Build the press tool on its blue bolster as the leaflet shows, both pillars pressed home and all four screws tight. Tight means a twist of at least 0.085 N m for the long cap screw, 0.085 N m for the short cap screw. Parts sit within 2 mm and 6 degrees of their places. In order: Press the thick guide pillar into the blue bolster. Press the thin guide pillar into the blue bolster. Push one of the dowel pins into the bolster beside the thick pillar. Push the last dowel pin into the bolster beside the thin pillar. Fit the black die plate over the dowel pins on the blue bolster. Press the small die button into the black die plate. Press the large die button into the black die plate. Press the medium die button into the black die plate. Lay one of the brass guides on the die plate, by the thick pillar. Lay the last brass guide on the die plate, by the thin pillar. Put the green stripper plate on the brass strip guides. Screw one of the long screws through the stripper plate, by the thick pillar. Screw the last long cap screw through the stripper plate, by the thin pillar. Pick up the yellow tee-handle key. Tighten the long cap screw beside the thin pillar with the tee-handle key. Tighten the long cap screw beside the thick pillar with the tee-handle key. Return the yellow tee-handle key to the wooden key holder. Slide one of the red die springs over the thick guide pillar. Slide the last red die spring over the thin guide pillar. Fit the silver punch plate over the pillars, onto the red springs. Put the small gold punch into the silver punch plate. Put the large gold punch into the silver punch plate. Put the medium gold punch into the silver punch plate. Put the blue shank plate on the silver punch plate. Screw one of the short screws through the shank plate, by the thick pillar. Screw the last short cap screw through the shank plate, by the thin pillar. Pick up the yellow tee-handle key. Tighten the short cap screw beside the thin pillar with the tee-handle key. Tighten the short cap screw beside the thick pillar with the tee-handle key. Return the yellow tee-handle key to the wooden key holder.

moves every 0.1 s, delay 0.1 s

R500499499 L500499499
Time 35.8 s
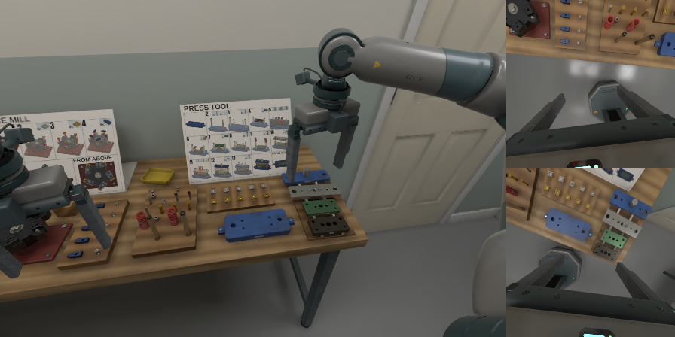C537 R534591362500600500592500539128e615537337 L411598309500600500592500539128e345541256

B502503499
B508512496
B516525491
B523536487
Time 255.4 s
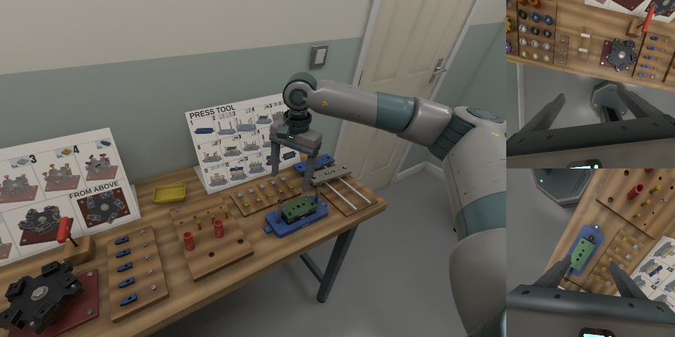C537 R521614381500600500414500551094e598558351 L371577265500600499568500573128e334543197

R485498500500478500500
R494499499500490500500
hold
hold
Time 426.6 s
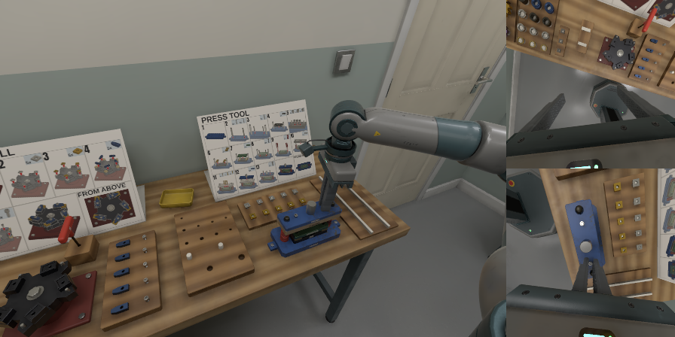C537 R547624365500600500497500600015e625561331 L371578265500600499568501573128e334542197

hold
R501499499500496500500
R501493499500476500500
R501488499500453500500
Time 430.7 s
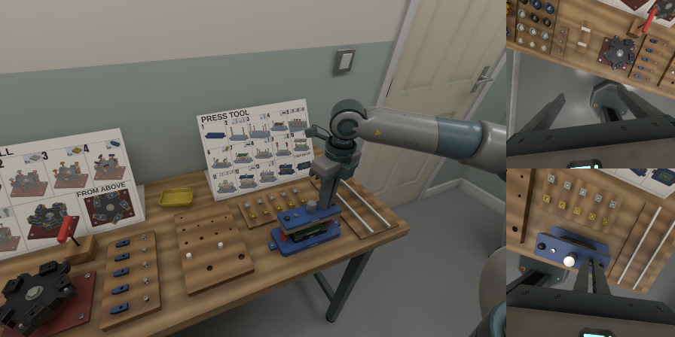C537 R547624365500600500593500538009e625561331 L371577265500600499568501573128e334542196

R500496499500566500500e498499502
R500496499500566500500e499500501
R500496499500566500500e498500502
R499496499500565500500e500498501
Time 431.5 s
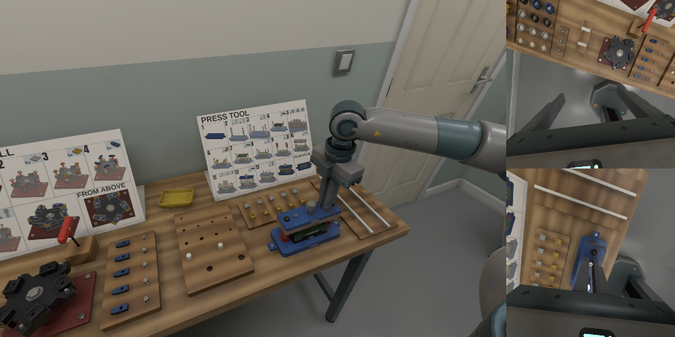C537 R547624365500600500531500405009e625561331 L371578265500600499568501573128e334542196

R499497499501566500500
R499497499500565500500
R499497499500565501500e499497501
R499497500501565501500
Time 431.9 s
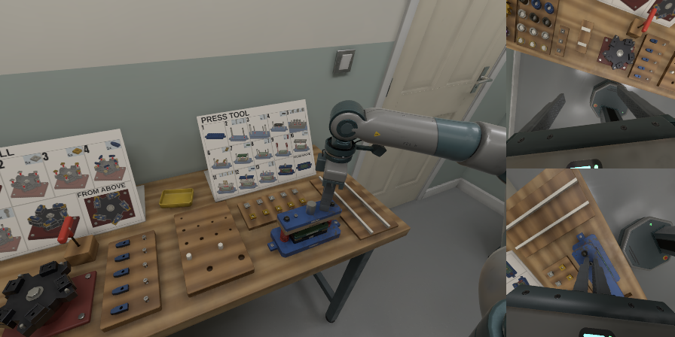C537 R547624365500600500451500413009e625562331 L371578265500600499568501573128e334542196

R499497500501566500500
R499497500500566500500
R499497500500566500500
R500497500500565500500
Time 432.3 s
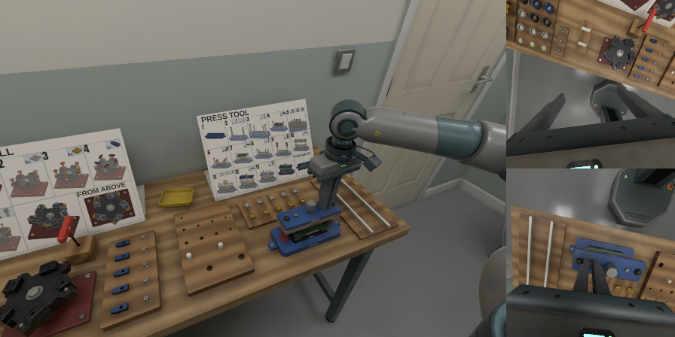C537 R547624365500600500403500477009e625561331 L371577265500600499568501573128e334542197

R500497500501565500500e499498501
R500497500501565500500
R500497500501566500500
R500497500500566500500
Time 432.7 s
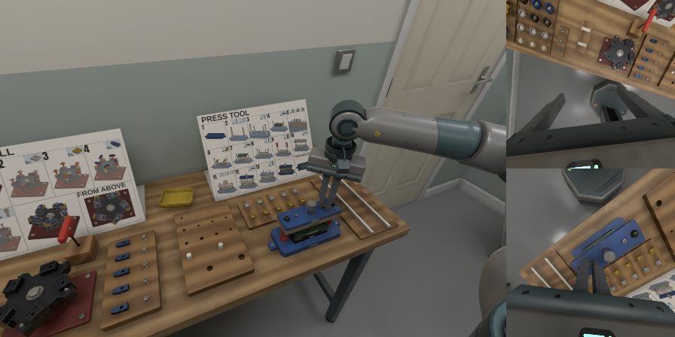C537 R547624365500600500417500556009e625561331 L371577265500600499568501573128e334542196

R500497500500566500500
R500497500500565500500
R500497500500549500500e498497502
R500497499500527500510
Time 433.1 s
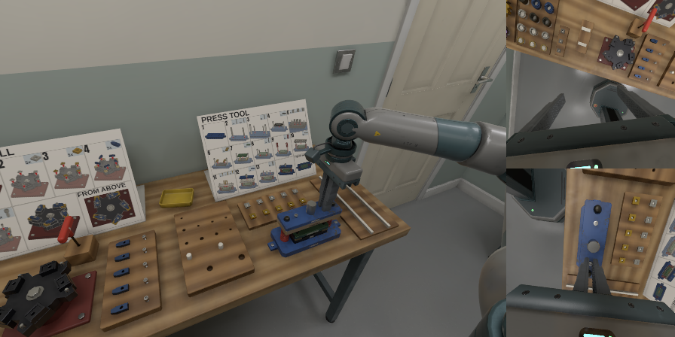C537 R547624365500600500484500599009e625562331 L371577265500600499568501573128e334542196

R500497499500509500506
R501498499500501500500
R501496499500483500500
R501490499500459500500
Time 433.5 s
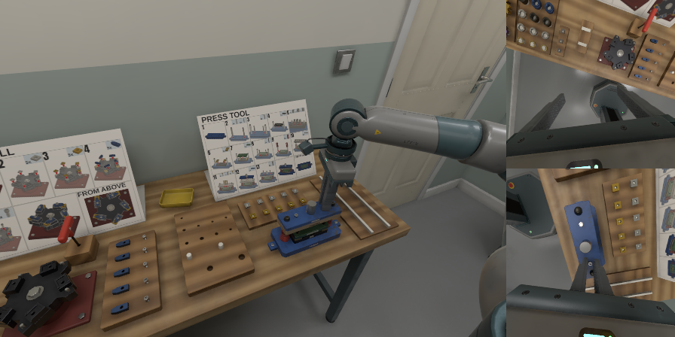C537 R547623365500600500497500600015e625561331 L371577265500600499568500573128e334542196

R501488499500442500500
R500492498500435500500
R500497499500435500500
R500499499501434500500e499498501
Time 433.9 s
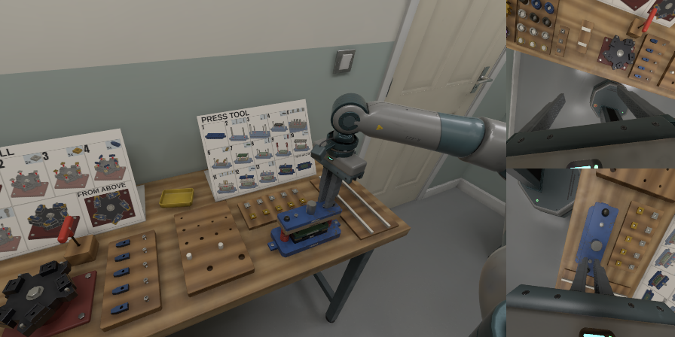C537 R547620365500600500433500574015e625561331 L371577265500600499568500573128e334542196

R501500499501435500500
R501499499500435500500
R501499499500435500500
R500499499500434500500
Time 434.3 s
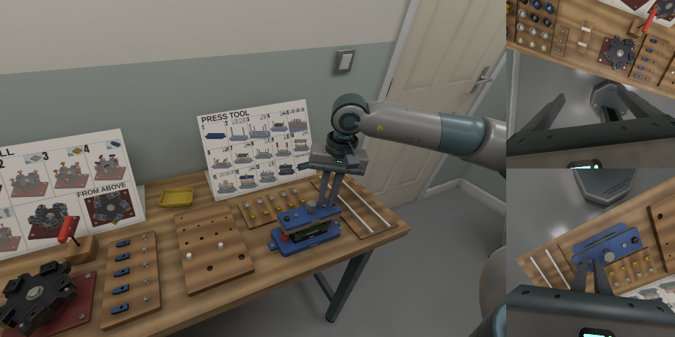C537 R547620365500600500400500502015e625560331 L371577265500600499568500573128e334542197

R500499499500434500500
R500499499500435500500e498498502
R500499499500435500500
R500499499500435500500
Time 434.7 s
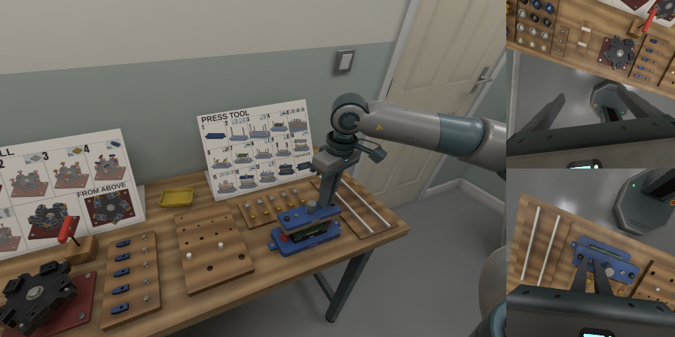C537 R547620365500600500431500428015e625560331 L371577265500600499568501573128e334542196

R501499499500434500500
R501499499500434500500
R501499499500435501500e500498500
R500500499500435500500
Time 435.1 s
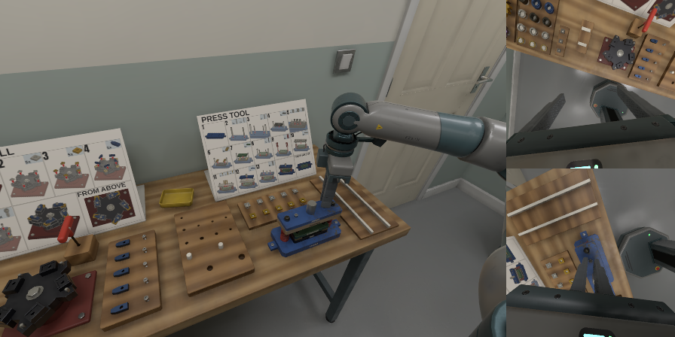C537 R547620365500600500507500400015e625560331 L371577265500600499568500573128e334542197

R500499500500435500500
R500499499500434500500
R501499499500435500500
R501499499500435500500
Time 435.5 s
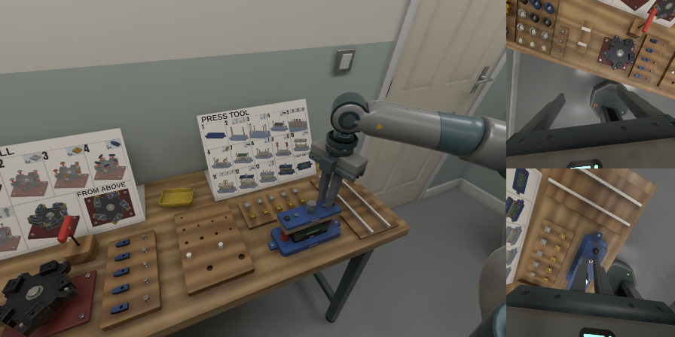C537 R547620365500600500578500437015e625560331 L371577265500600499568500573128e334542197

R501500499501435500500e500498500
R500504499500434500500
R500509499500434500500
R500510499500435500500
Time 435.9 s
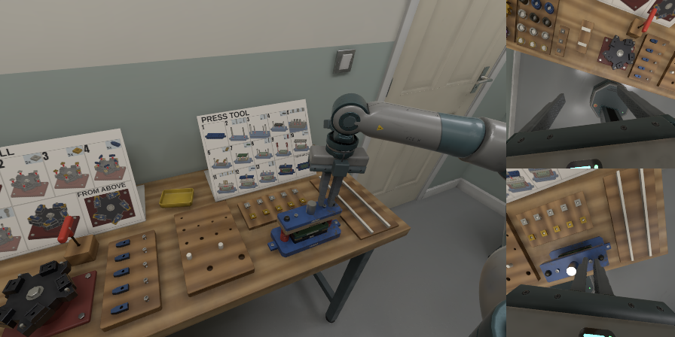C537 R547621365500600500599500514015e625561331 L371578265500600499568500573128e334542196

R500506500500435500500
R500502500501447500500
R500500499501469500500
R501499499500488500500
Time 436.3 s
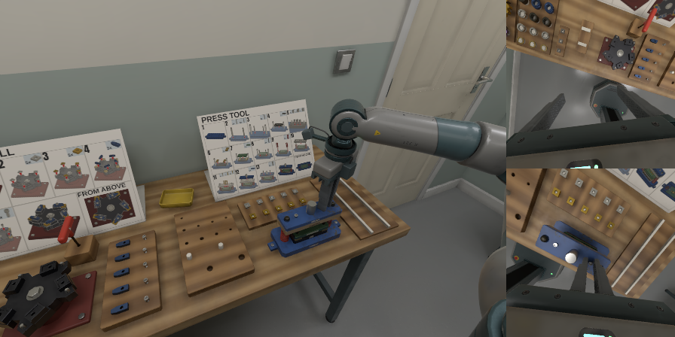C537 R547624365500600500564500577015e625562331 L371578265500600499568501573128e334542196

hold
hold
R500499499
R500499499501500500486
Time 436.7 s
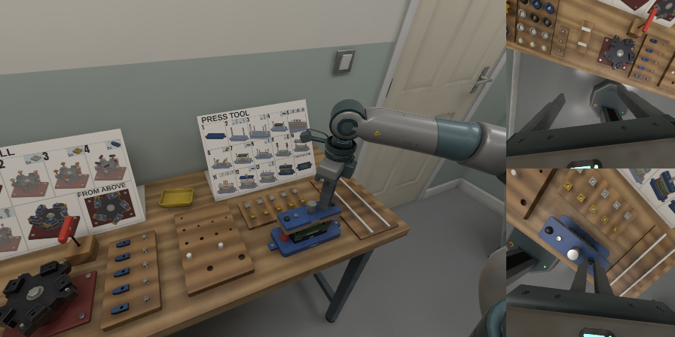C537 R547624365500600500560500580015e625562331 L371578265500600499568500573128e334542196

hold
R500498499
hold
R501498499500512500500
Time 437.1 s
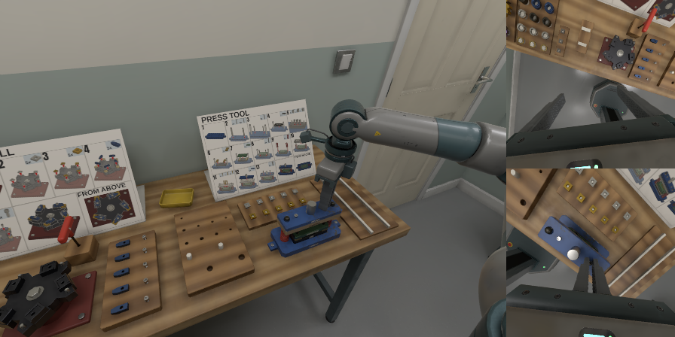C537 R547624365500600500560500580009e625562331 L371578265500600499568501573128e334542196

R501498499500534500500e499497501
R501498499500553500500
R500498499500563500500
R500498499500565500500
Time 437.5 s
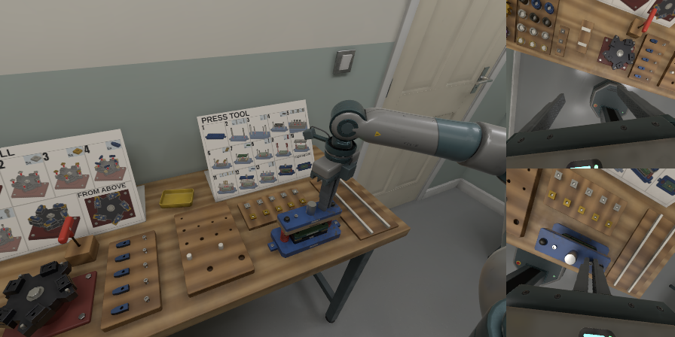C537 R547624365500600500589500547009e625562331 L371578265500600499568500573128e334543196

R500498499500565501500
R500498499500565501500e499497501
R500498499500565501500
R500498499500566500500
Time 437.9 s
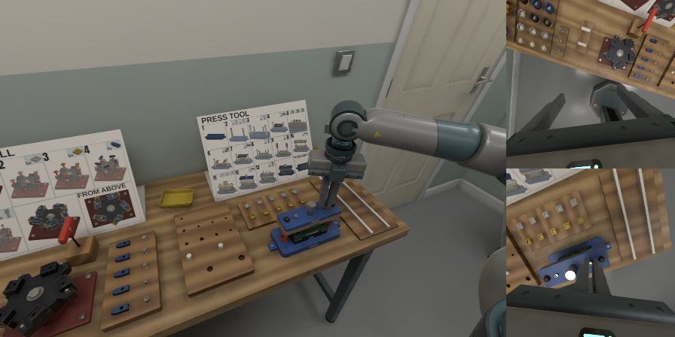C537 R547624365500600500594500467009e625561331 L371578265500600499568501573128e334543196

R500498499500566500500
R500498499500565500500
R499498499500565501500
R499498499500565501500
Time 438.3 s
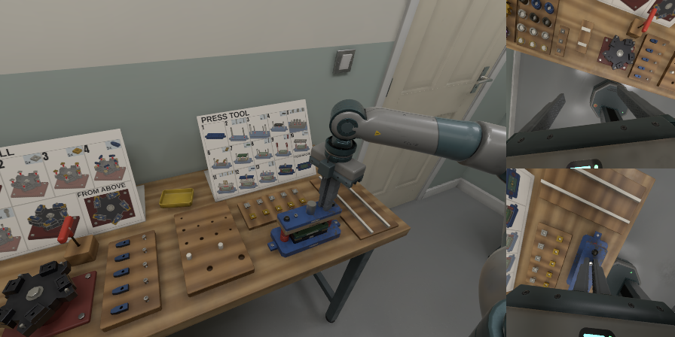C537 R547624365500600500540500408009e625562331 L371577265500600499568501573128e334542196

R499498499500566501500e499497501
R499499499500565500500
R499499499500565500500
R499499499500565500500
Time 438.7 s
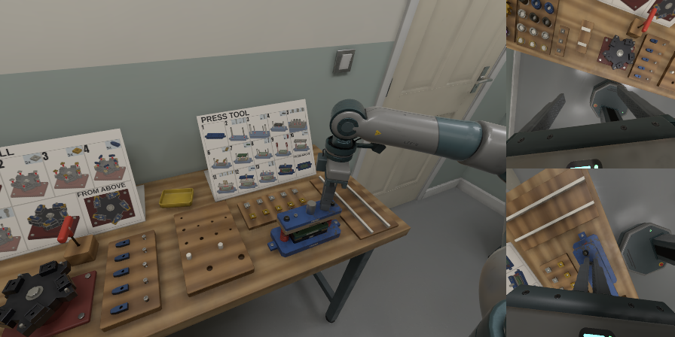C537 R547624365500600500460500408009e625561331 L371577265500600499568501573128e334542197

R499499500501566500500
R500499500501566500500
R500499500501565500500e499499501
R500499500501565500500
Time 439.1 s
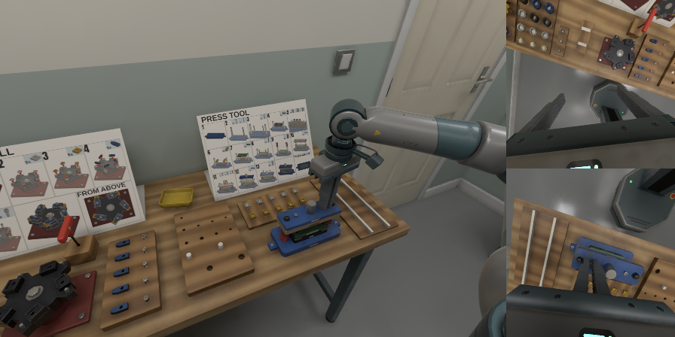C537 R547624365500600500405500468009e625562331 L371577265500600499568501573128e334542197

R500499500500565500500
R500499500500565500500
R500499500500565500500
R500499500501566500500e499498501
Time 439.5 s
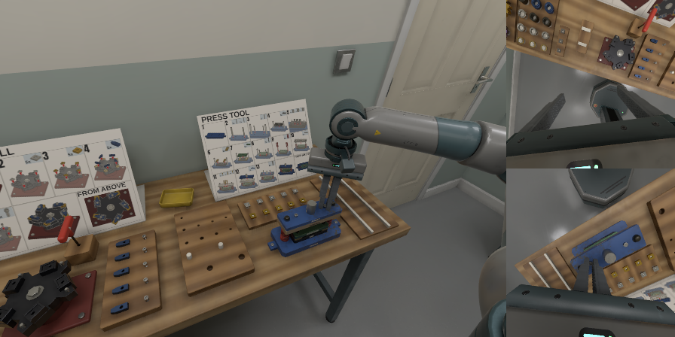C537 R547624365500600500412500547009e625562331 L371577265500600499568500573128e334542197

R500499500501566500500
R500499500500565500500
R500499500500558500500
R501499500500538500500
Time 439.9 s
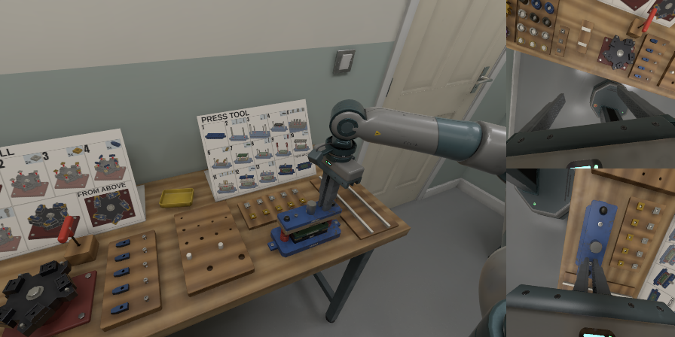C537 R547624365500600500474500597009e625562331 L371577265500600499568501573128e334542197

R501499499500518500510
R501499499500505500506
hold
hold
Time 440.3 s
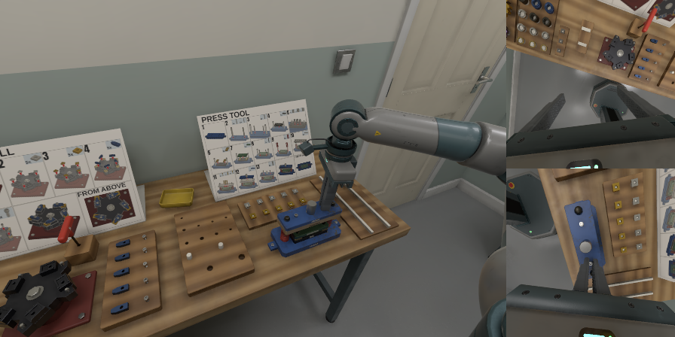C537 R547624365500600500498500600009e625562331 L371577265500600499568501573128e334542197

hold
hold
R500497499500492500500
R500491499500471500500
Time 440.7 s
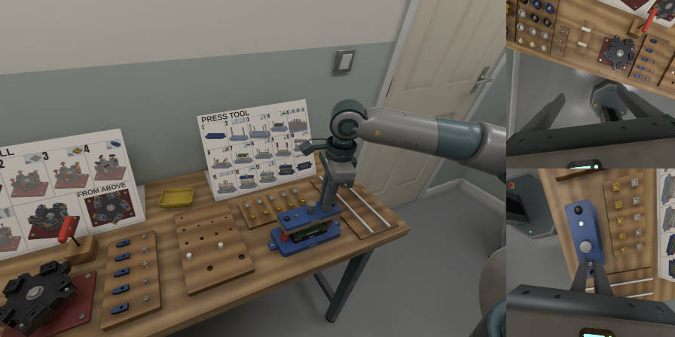C537 R547624365500600500498500600015e625562331 L371577265500600499568501573128e334542196

R500487499501450500500
R500490499501438500500e499496501
R500495499500435500500e500495501
R501499499500434500500
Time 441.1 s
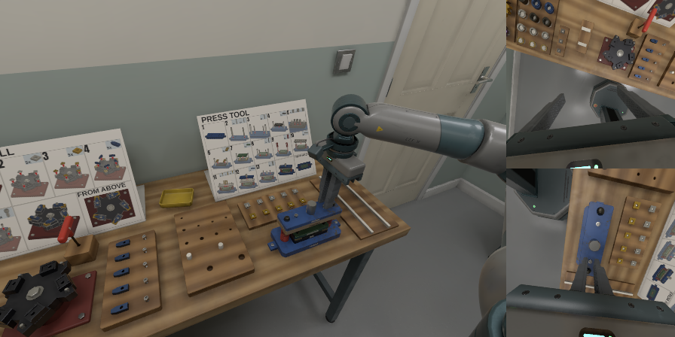C537 R547621365500600501441499581015e625561331 L371578265500600499568500573128e334542196

R501500499500434500500
R501499499500435500500
R500499499500435500500
R500499499501435500500
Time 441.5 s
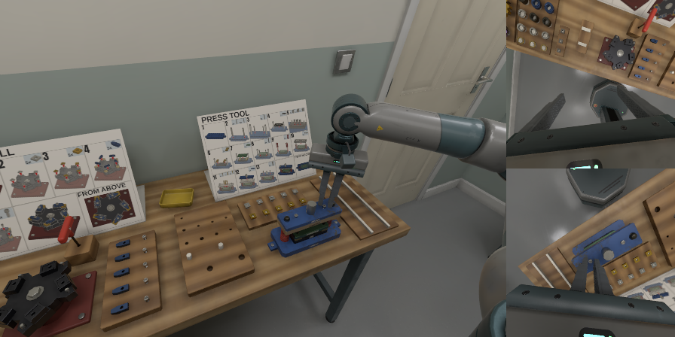C537 R547621365500600500401500512015e625561331 L371578265500600499568501573128e334542196

R500499499501434500500
R500499499500434500500e498498502
R500499499500435500500
R500499500500435500500
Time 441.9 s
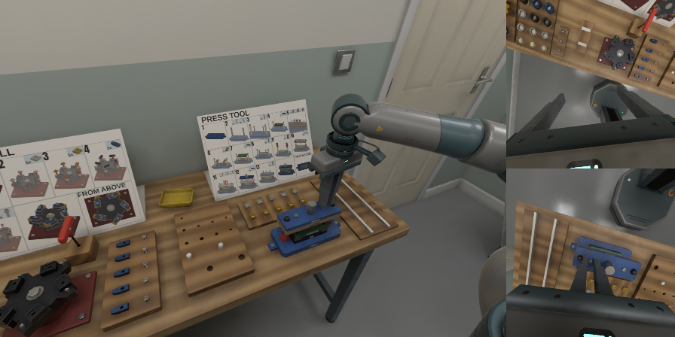C537 R547621365500600500424500435015e625561331 L371578265500600499568501573128e334542196

R501499499500435500500
R501499499500435500500
R501499499500435500500
R500499499500434500500e498498502
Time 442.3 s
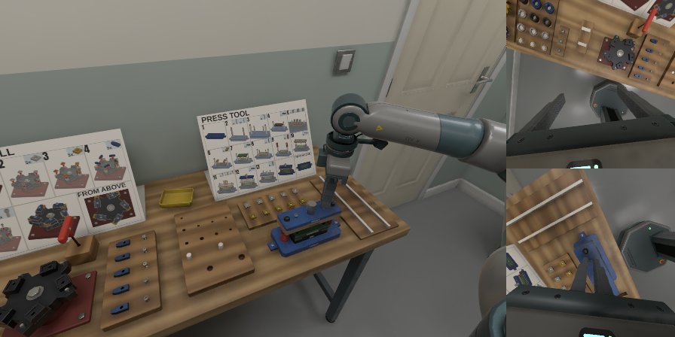C537 R547620365500600500496500400015e625561331 L371578265500600499568500573128e334542196

R500500499500434500500
R500499499500435500500
R501499499500435500500
R501499499500435500500
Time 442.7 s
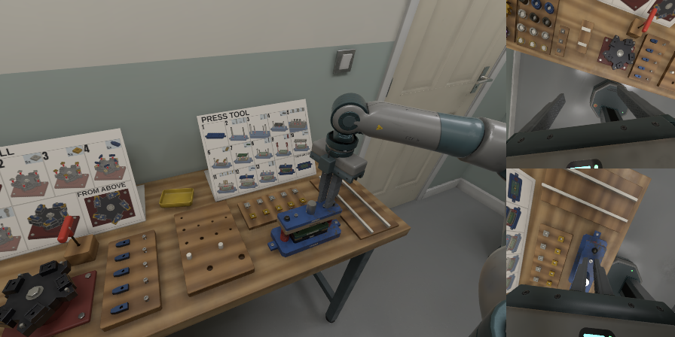C537 R547620365500600500571500429015e625561331 L371577265500600499568500573128e334542197

R501499500500434500500e499500501
R500501500500435500500
R500507499500435500500
R500511499500435500500
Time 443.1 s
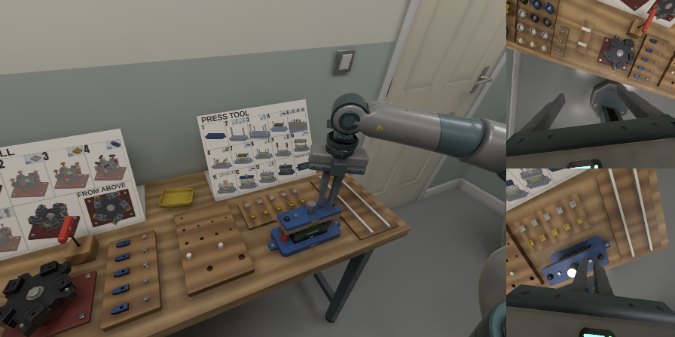C537 R547621365500600500600500504015e625562331 L371578265500600499568500573128e334542196

R500509499501434500500e500502500
R501503499501438500500e500498500
R501500499501457500500
R500499499500479500500
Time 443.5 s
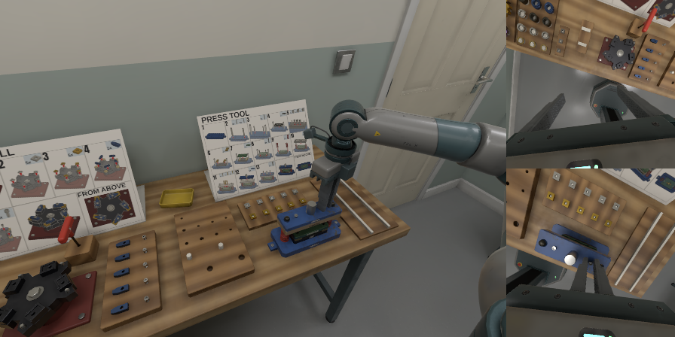C537 R547624365500600500568500574014e625562331 L371578265500600499568501573128e334542196

hold
hold
hold
R501498499500501500486
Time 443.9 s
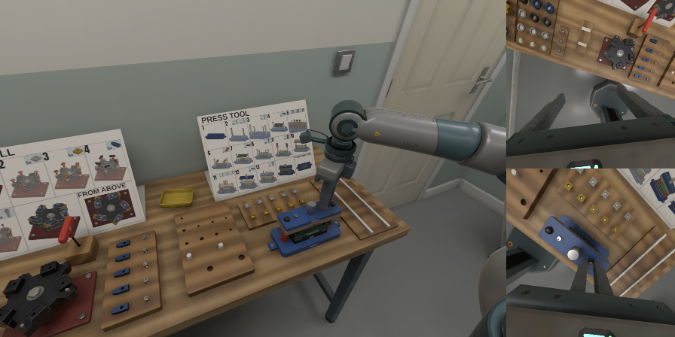C537 R547624365500600500559500580015e625562331 L371578265500600499568501573128e334542196

R501498499500504500500
R501498499500523500500
R501498499500544500500
R501498499500559500500
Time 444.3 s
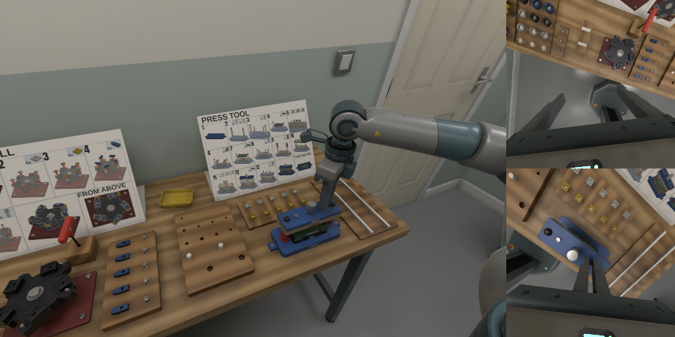C537 R547624365500600500572500570009e625562331 L371578265500600499568501573128e334542196

R501498499500564500500
R501498499500565500500e498498502
R500498499500566500500
R500498499500566500500
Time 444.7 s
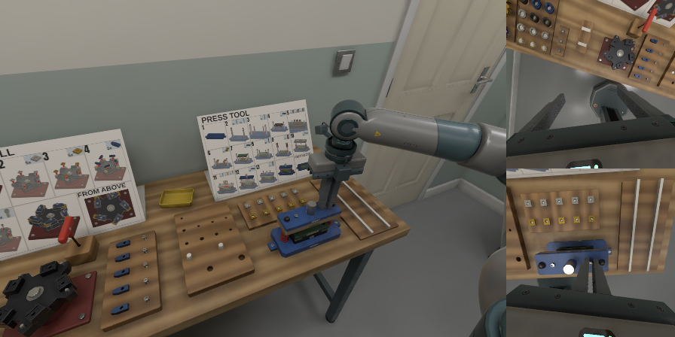C537 R547624365500600500600500497009e625562331 L371577265500600499568501573128e334542196

R500498499500566500500
R500498499500565500500
R500498499500565500500
R500498499500565500500e499499501
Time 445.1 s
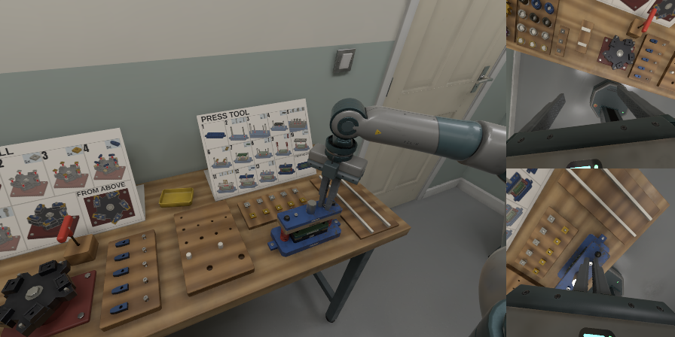C537 R547623365500600500566500425009e625562331 L371577265500600499568501573128e334542197

R500498499500565500500
R500498499500565500500
R500498499500566500500
R500498499501566500500
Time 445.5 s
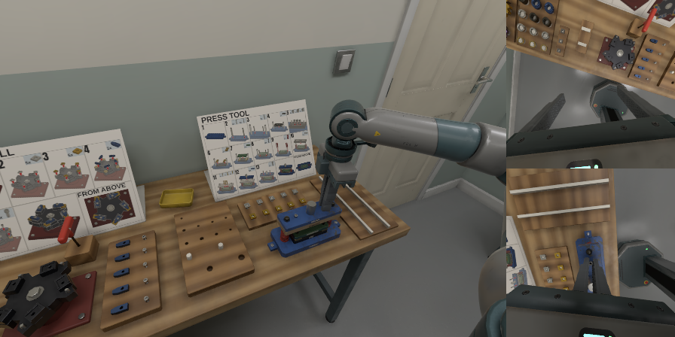C537 R547624365500600500490500401009e625563331 L371578265500600499568501573128e334542196

R500498500501566500500e501498500
R500498500501565500500
R500498500500565500500
R500498500500565500500
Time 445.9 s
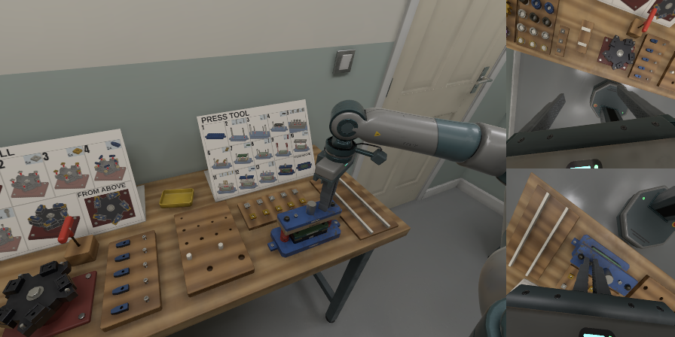C537 R547624365500600500420500440009e625562331 L371578265500600499568501573128e334542196

R500498500501565500500
R500498500501566500500e501497500
R500499500501566500500
R500499500501566500500
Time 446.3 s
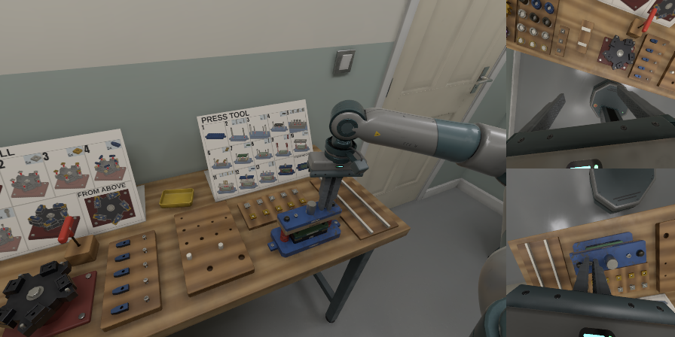C537 R547624365500600500402500518009e625562331 L371578265500600499568501573128e334542196

R501499500500565500500
R501499500500565500500
R501499500500565500500
R501499500500565500500
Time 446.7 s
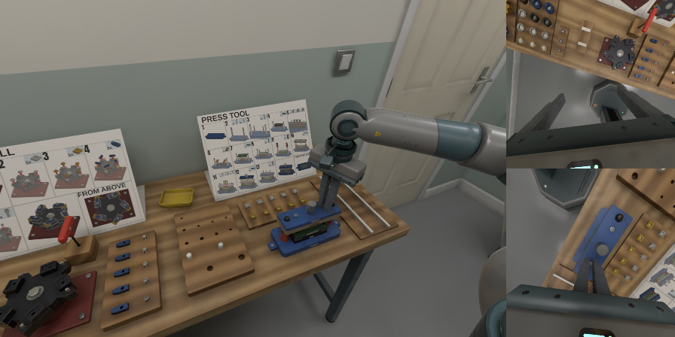C537 R547624365499600500446500584009e625563331 L371578265500600499568500573128e334542197

R501499500500549500500
R501499500500527500500
hold
hold
